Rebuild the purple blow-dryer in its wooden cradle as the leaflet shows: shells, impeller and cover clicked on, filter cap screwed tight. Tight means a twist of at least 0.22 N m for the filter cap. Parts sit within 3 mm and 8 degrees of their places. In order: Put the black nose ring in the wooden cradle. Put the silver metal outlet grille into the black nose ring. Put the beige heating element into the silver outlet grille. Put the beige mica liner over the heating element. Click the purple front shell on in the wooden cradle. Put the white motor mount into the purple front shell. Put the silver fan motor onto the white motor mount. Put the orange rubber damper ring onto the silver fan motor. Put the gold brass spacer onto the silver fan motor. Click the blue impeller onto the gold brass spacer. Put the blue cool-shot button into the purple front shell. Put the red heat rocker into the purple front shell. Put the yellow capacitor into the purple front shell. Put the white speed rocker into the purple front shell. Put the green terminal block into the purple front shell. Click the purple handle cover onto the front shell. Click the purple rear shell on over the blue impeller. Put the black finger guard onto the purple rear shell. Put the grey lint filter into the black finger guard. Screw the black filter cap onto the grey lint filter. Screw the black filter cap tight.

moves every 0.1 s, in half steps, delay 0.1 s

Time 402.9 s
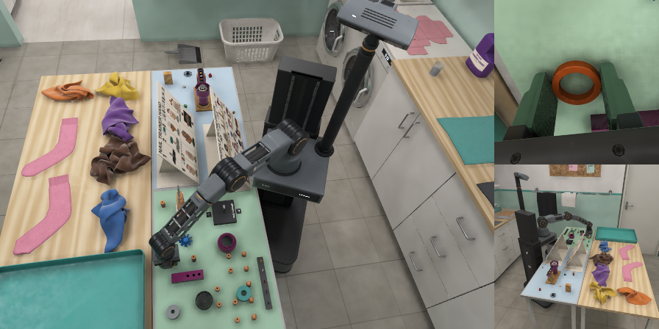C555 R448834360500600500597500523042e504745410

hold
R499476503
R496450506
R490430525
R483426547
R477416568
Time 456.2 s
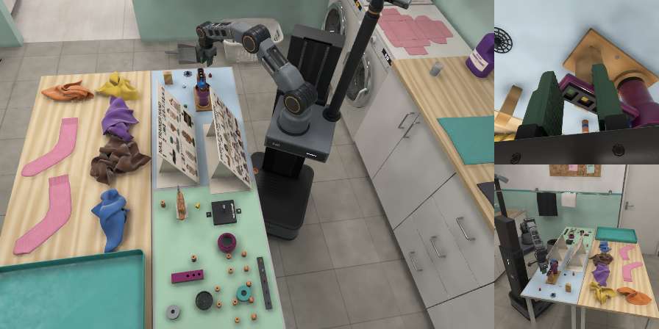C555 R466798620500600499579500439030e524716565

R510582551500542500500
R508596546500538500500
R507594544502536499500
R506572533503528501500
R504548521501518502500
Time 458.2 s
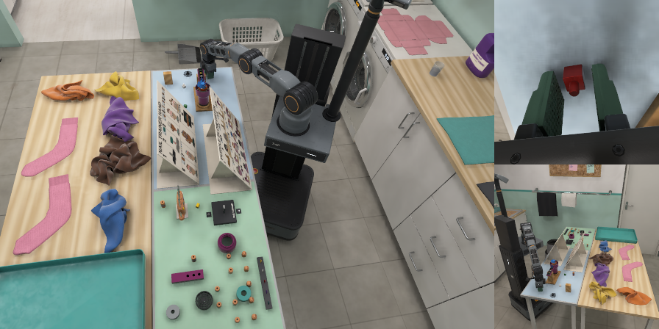C555 R467833634500600500544500410030e522754576

R500500500500500500479
hold
hold
hold
hold
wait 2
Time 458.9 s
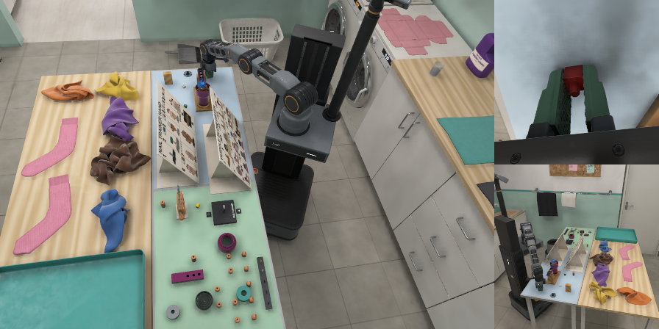C555 R467833634500600500544500410015e522754576

hold
R500500500500500500493
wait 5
R499474498
R500446496500496500500
R497420486500488500500
R498408474500478500500
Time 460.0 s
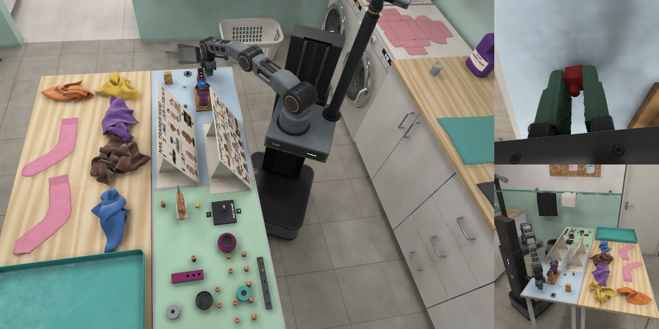C555 R467825633500600500546500411015e522743575

R495390464500468500500
R494386458499462498500
R492400450499456498500
R491424444499450498500
R490452436499442498500
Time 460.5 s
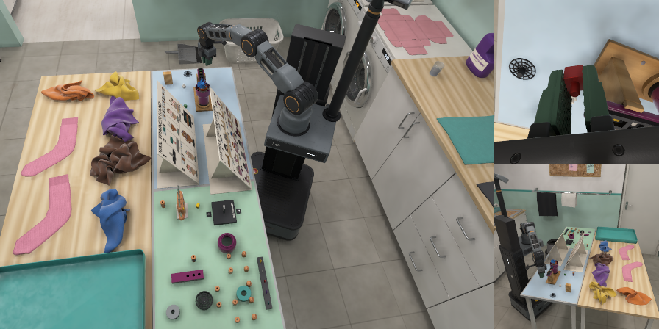C555 R466799623499600500573500431015e524718566

R489476429500436500500
R489488427500432500500
R489490427500434500500
R489490431499438498500
R490494436499442498500
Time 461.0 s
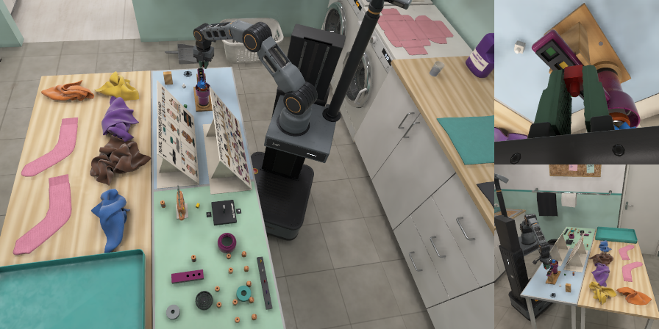C555 R463793604500600500599500484015e525707556

R492504450500452500500
R495516464500466500500
R496530479500482500500
R498536492500494500500
R499524498
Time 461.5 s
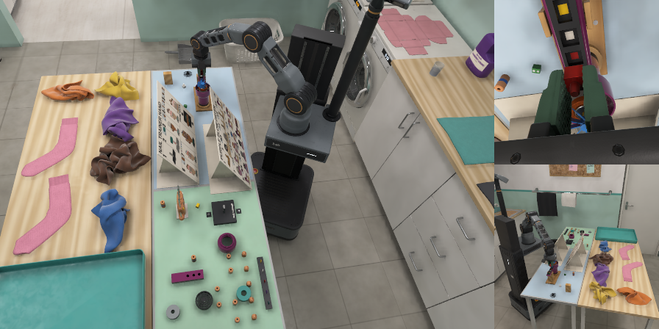C555 R461797594500600500599500517015e523706553

R500508500
hold
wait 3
R498498501
hold
hold
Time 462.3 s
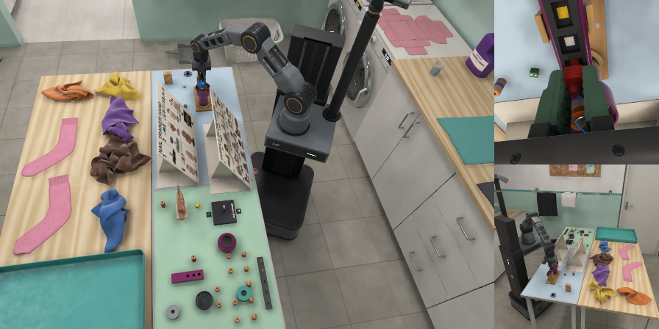C555 R461798594500600500599500517015e523706553

hold
R501502502500498500500
R503506501
R502508499
R502510499
R500512500
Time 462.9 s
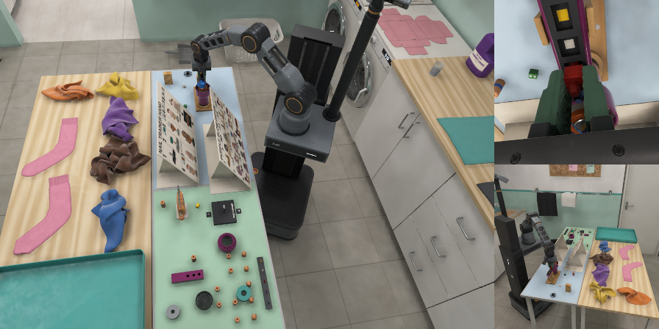C555 R461800594500600500598500517015e523707553

R500512500
R500510500
R500510500
hold
hold
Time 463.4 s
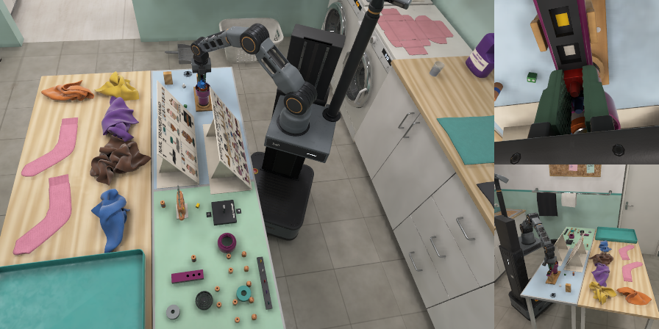C555 R461802594500600500598500517015e522708554

hold
R500500500500500500510
R500500500500500500509
hold
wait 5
R500474500
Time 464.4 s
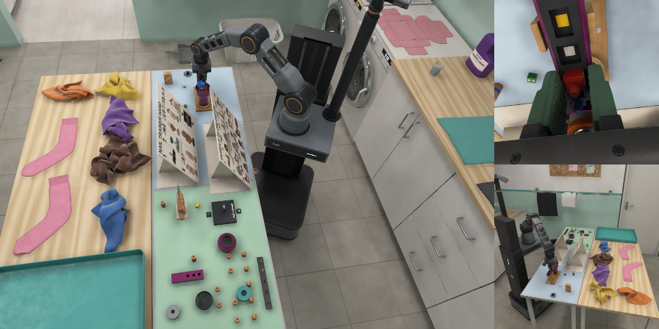C555 R461803594500600500598500517024e522708554

R500448496
R498434483500504500500
R493438465500510500508
R484444438500520500500
R480452413500528500500
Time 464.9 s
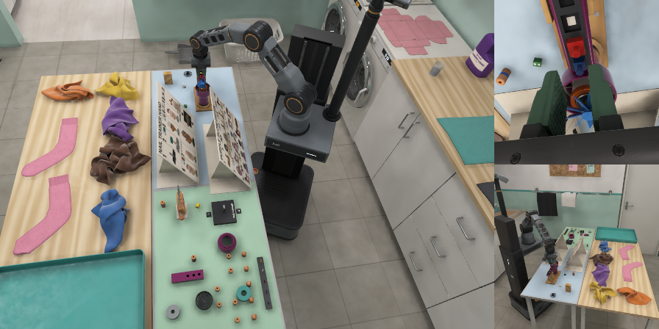C555 R460789589500600500599500512024e526700548

R475452394500534500500
R473448381498538501500
R473446377498540501500
R473444377497542499500
R471446378497540499500
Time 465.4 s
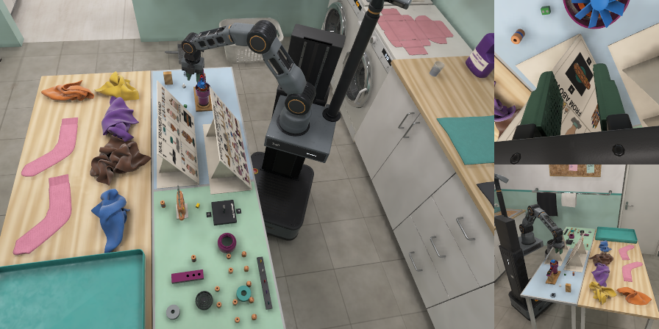C555 R454775559499600500598501479032e529692533

R471446378498540501500
R473448381500538500500
R477452393500534500500
R481464420497526499500
R487476448497518499500
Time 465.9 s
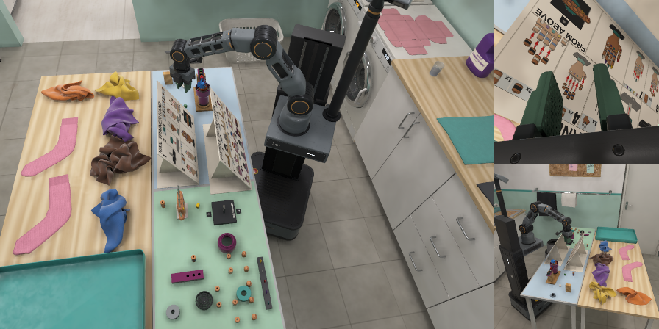C555 R447762529500600501585501447032e529690522

R493490474498510501500
hold
hold
hold
B501500499
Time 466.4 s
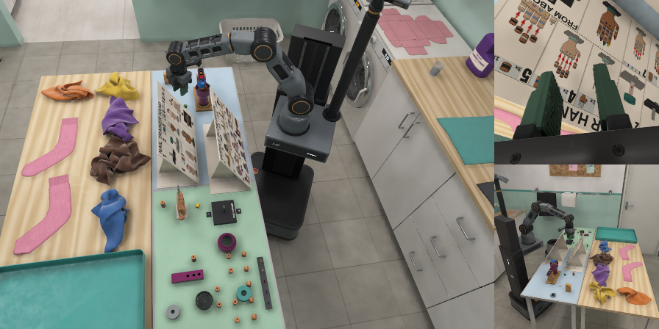C555 R446760524499600500581500442032e529690520

B510500495
B525500487
B539499478
R498500496 B545499474
B543499476
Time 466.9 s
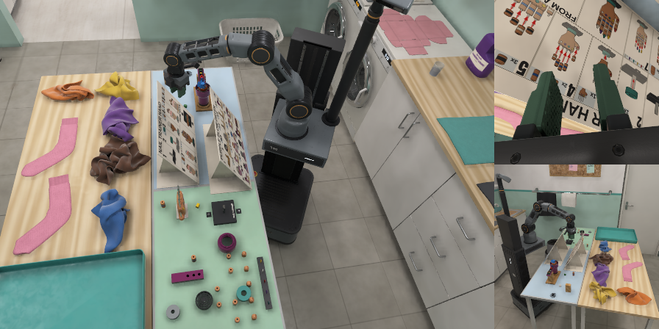C555 R442760519499600500579500438032e524690510

B532499483
R500500500 B516500491
hold
hold
hold
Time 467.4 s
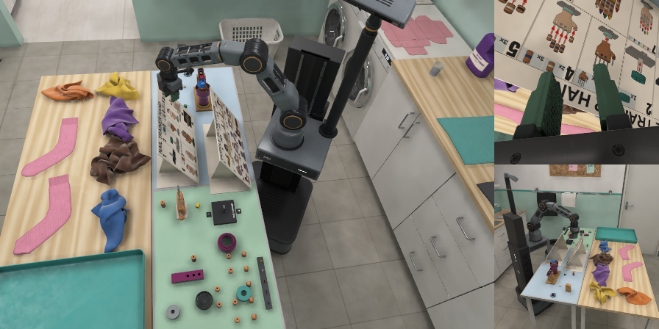C555 R438760515499600500576500435032e520690503

hold
hold
hold
hold
R510508475500508500500
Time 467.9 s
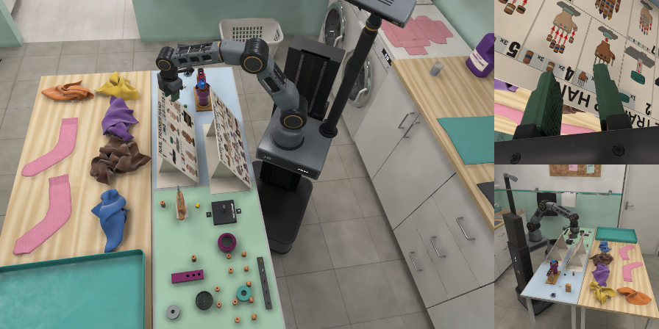C555 R438760514499600500576500435032e520690503

R519516450500520500500
R531524417499530498500
R539530397499538498500
R544536383500544500500
R545536378500544500500
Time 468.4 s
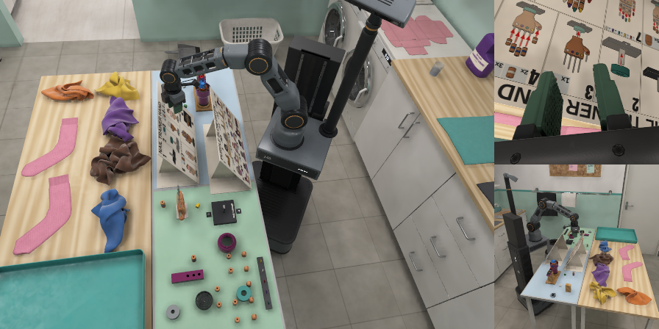C555 R445765495500600500558500418032e526686495

R547536377498544501500
R545536378498546501500
R545538378497546499500
R544538376497546499500
R545538378497544499500
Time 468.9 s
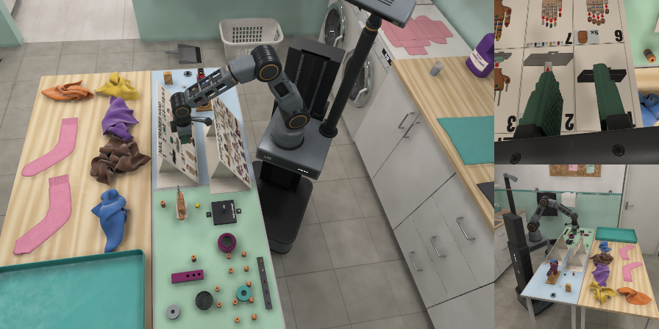C555 R458775463500600500520500402032e530685484

R545542382499544498500
R539558397499538498500
R531578412498532501500
R525598426498526501500
R522612437498522501500
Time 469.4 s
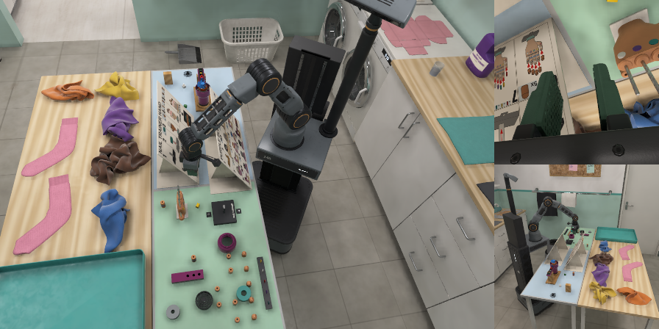C555 R469791436500600501485500401032e526692470

R518616443497520499500
R517606451497518499500
R513582464500514500500
R508554476500510500500
R503526487
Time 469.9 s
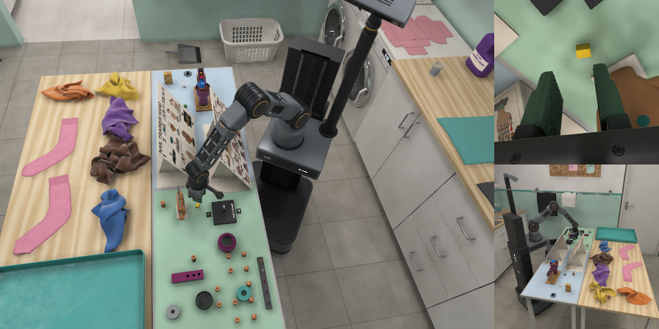C555 R473817423500600501469501405032e519705458

hold
hold
hold
R496518502
R495536503
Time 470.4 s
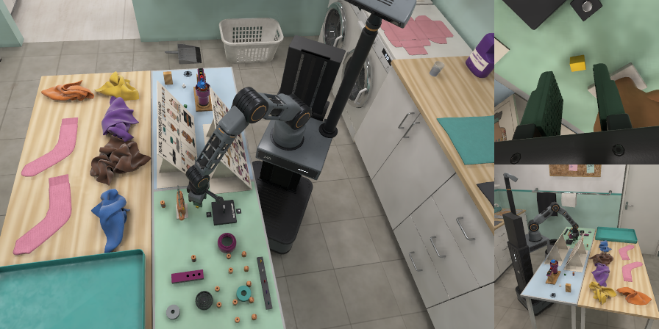C555 R473820422500600500468500405032e518707457

R493548504
R493550504
R496544502
R499532503
R500516500
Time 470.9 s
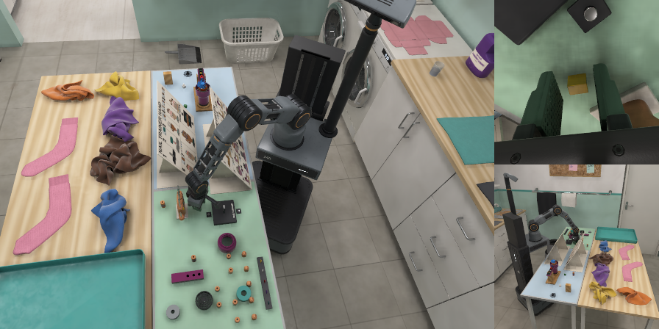C555 R472832423501600500468501405032e513715455

R500504500
hold
R500500500500498500478
hold
hold
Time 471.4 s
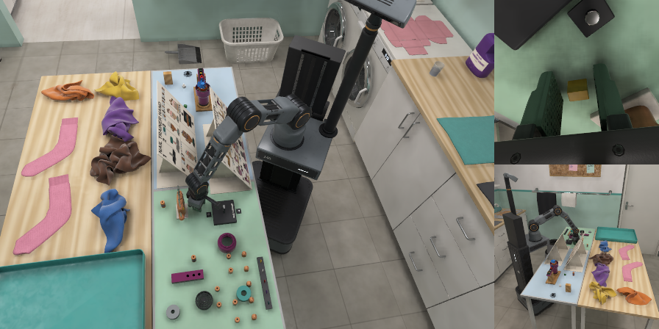C555 R472832423500600500469500405032e513715455

hold
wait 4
R500500500500500500492
hold
hold
R501472502
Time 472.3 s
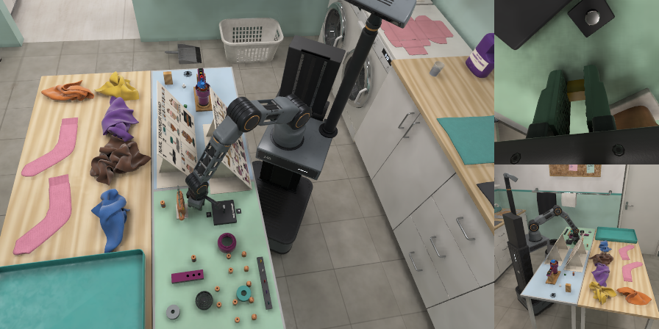C555 R472832423500600500469500405017e513715455

R498442505498500501500
R492412520
R486394539500498500500
R480384553502496499500
R477380561502496499500
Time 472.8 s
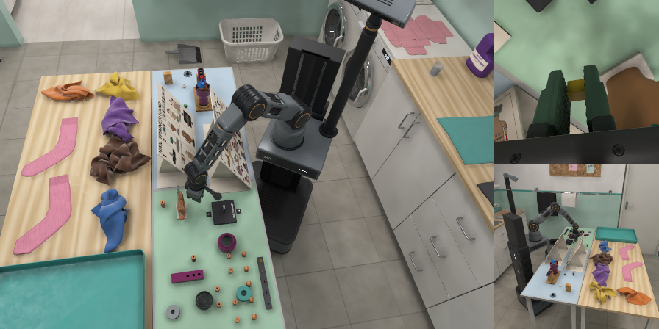C555 R471816427500600499469499405017e518703461

R476382566502496499500
R474388572502496499500
R468404586502494499500
R463422600502494499500
R456440612500492500500
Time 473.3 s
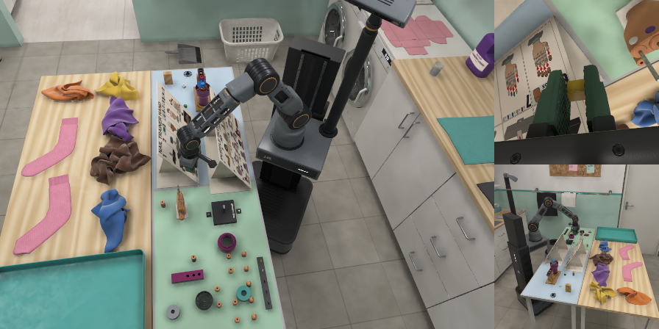C555 R463784448500600499474499403017e528687480

R454454620501492502500
R452462626503492501500
R452464626503492501500
R452464626502490499500
R453464627502490499500
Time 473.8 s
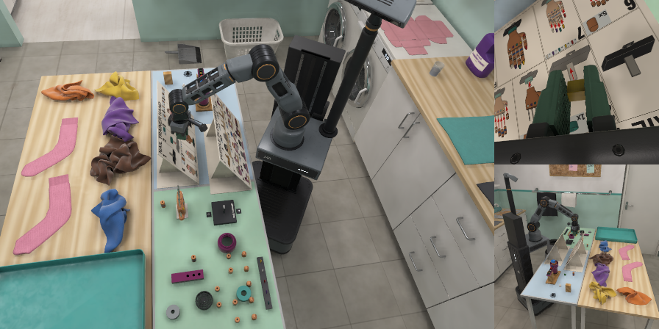C555 R452773476500600499481499402017e527686490

R452464626502492499500
R452464626503492501500
R455466618501492502500
R459468609500494500500
R469476583502494499500
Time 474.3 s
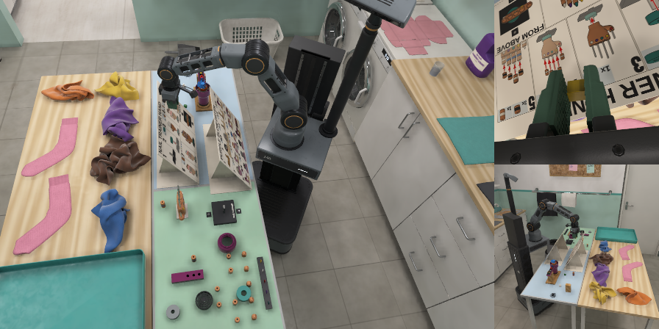C555 R438762512500600499489499401017e519692504

R478486554
R490494525
R497498508
hold
hold
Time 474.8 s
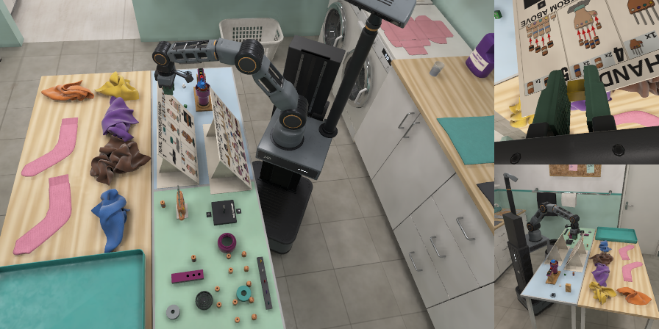C555 R434760522500600500491500400017e516694507

hold
hold
hold
R499500498
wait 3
B496500503
B484500510
B468499519
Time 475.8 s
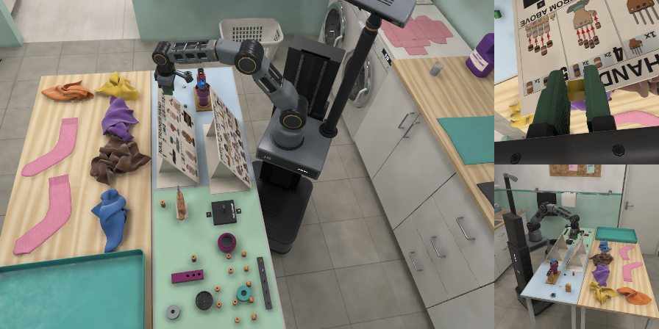C555 R434760522500600500492500400017e517694509

B457499526
R503500501 B455499526
B462499522
B476499515
R499500498
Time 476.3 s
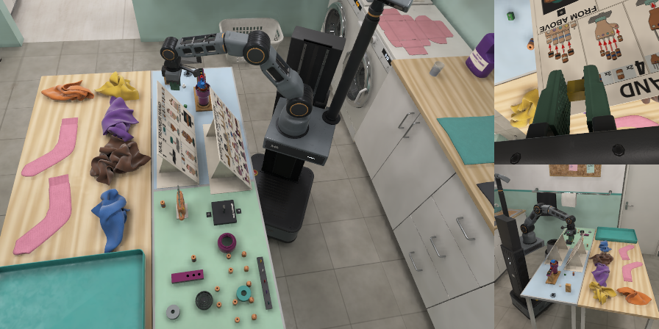C555 R441760530500600500500500400017e524694523

hold
hold
hold
hold
hold
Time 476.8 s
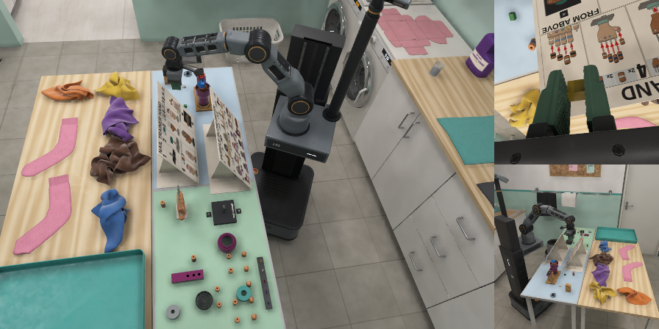C555 R441760531500600500500500400017e524694523

hold
R506510524500498500500
R513520552
R522532583500496500500
R529542604500494500500
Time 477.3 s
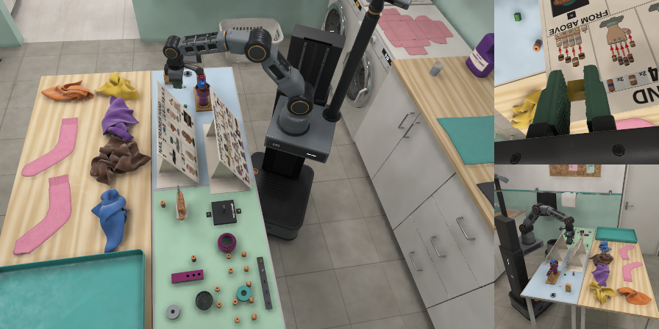C555 R443763538500600500501500400017e525694527

R531548617500492500500
R531548621503492501500
R532550623503492501500
R533548622502492499500
R533550620500492500500
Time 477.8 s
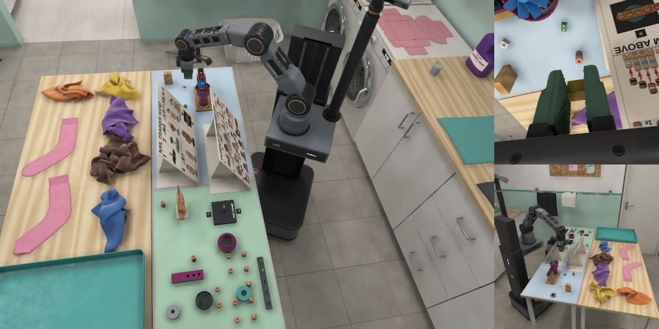C555 R451776570500600500509500400017e525698541

R531548621500494500500
R533548620502494499500
R529546613503494501500
R524548591503494501500
R518548565
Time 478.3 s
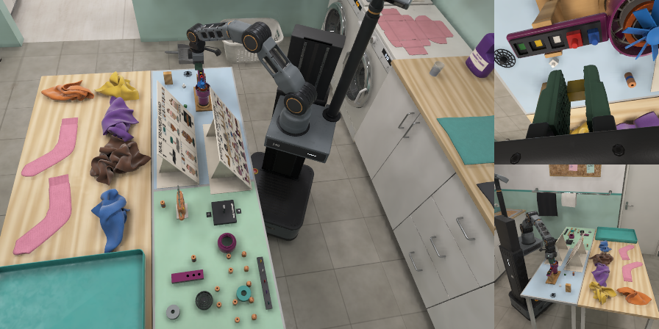C555 R459788601500600500515500401017e523708556

R509548536500498500500
R503544514500498500500
R499528503
hold
hold
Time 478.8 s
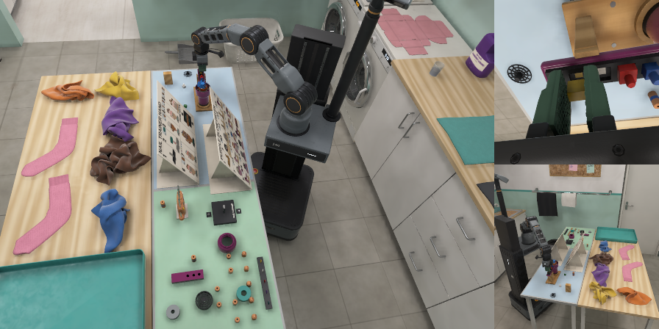C555 R461799607500600500517500401017e522714560

hold
R500500500
hold
R501500502
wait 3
R500502500
R499504498500502500500
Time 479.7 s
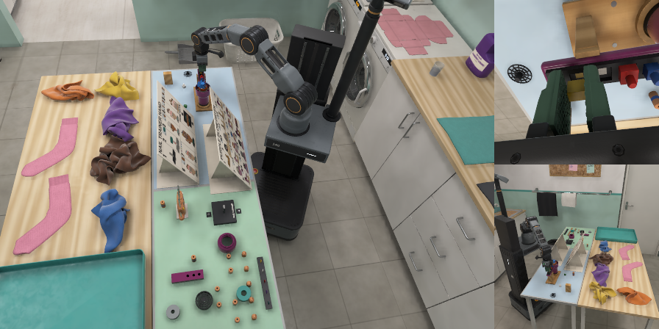C555 R461799608500600500516500401017e522714560

R499508498
R499510498
R499512498
R500512500
R502510499
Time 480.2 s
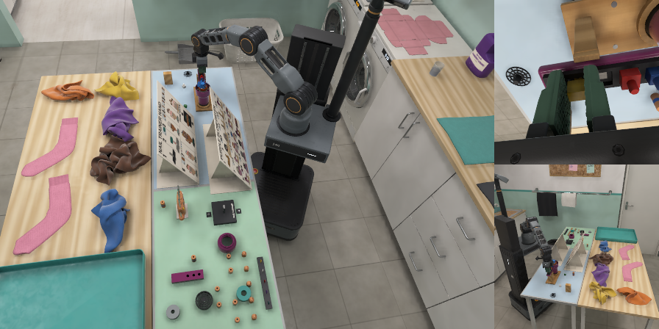C555 R461801607500600500516500401017e521715560

R502508499
R500506500
hold
hold
R500500500500500500510
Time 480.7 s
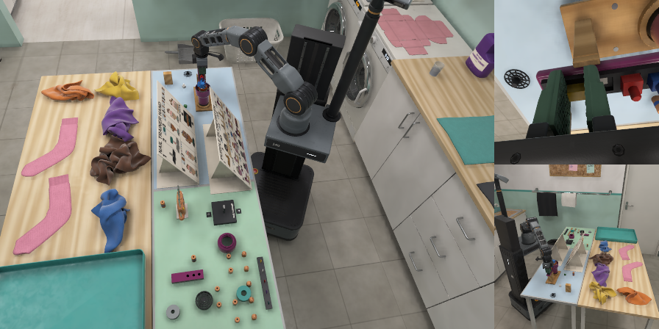C555 R461803607500600500516500401017e521716560

R500500500500500500509
hold
hold
hold
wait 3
R500486500
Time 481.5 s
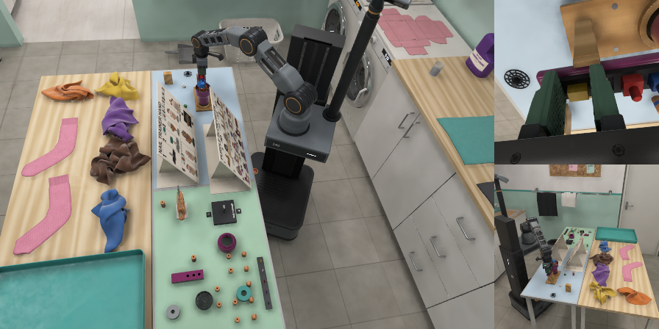C555 R461803607500600500516500401026e521716560

R500470500
R500460500
R502458499500500500504
R500456500
R502460499
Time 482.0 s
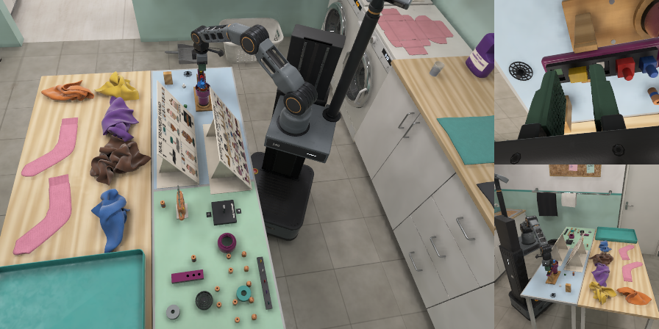C555 R461794607500600500516500401026e523711559

R500474500
hold
hold
hold
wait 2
B497500503
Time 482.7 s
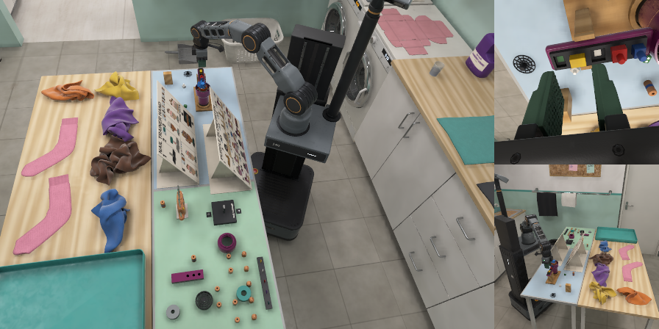C555 R461790607500600500516500401030e524710558

B488500512
B475500523
R501500502 B463499531
R501500502 B453499537
B445499547
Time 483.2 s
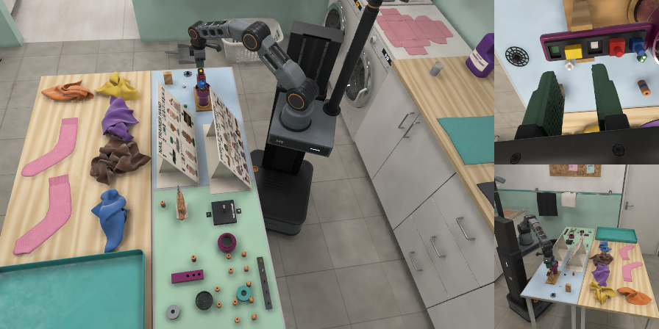C555 R457790607500600500525500403030e524710566

R498500501 B439498554
B436498559
B436498560
R500500500 B440498557
B445498554
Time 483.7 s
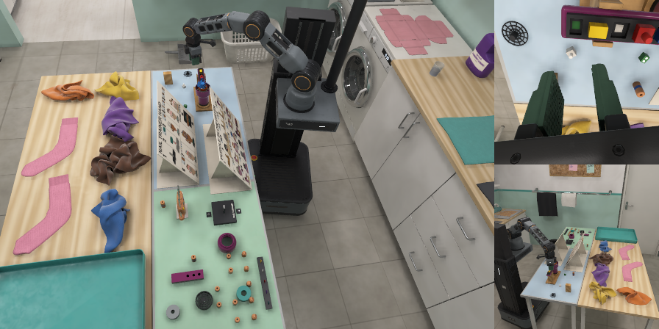C555 R449790612500600500545500411030e524710586

B454499545
R500500500 B464500535
B477500523
B489501512
R500500500
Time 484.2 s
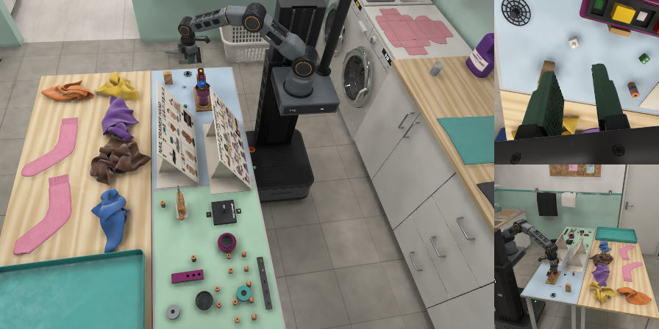C555 R444790613500600500557500418030e522710596

hold
hold
hold
R497510499500512500500 B500500500
R494524496500528500500
